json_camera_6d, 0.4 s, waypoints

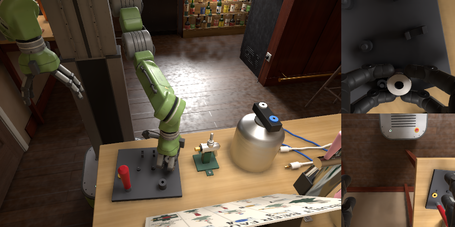R -354 -56 643, 0 74 67, 98 -13 15, 126, tips 18 -74 147, 18 74 147, -18 74 147, -18 -74 147. L -4 173 749, -1 74 67, 28 -64 71, 12, tips 19 15 131, 18 -13 131, -18 -10 130, -18 11 130. Base. Camera 644, 0 -74 -67
{"right": {"position": [-0.354, -0.056, 0.643], "rotation": [-0.196, -0.658, 0.727, 0.981, -0.129, 0.148], "gripper": 0.126, "thumb": [0.018, -0.074, 0.147], "index": [0.018, 0.074, 0.147], "middle": [-0.018, 0.074, 0.147], "ring": [-0.018, -0.074, 0.147]}, "left": {"position": [-0.004, 0.173, 0.749], "rotation": [-0.959, -0.193, 0.206, 0.282, -0.641, 0.714], "gripper": 0.012, "thumb": [0.019, 0.015, 0.131], "index": [0.018, -0.013, 0.131], "middle": [-0.018, -0.010, 0.130], "ring": [-0.018, 0.011, 0.130]}, "base": [0.000, 0.000, 0.000]}

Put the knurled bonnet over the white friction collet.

{"right": {"position": [-0.354, -0.056, 0.643], "rotation": [-0.196, -0.659, 0.726, 0.981, -0.128, 0.148], "gripper": 0.126, "thumb": [0.018, -0.074, 0.147], "index": [0.018, 0.074, 0.147], "middle": [-0.018, 0.074, 0.147], "ring": [-0.018, -0.074, 0.147]}, "left": {"position": [-0.004, 0.148, 0.726], "rotation": [-0.960, -0.193, 0.205, 0.282, -0.641, 0.714], "gripper": 0.000, "thumb": [0.019, 0.013, 0.130], "index": [0.018, -0.009, 0.129], "middle": [-0.018, -0.008, 0.129], "ring": [-0.018, 0.008, 0.128]}, "base": [0.000, 0.000, 0.000]}
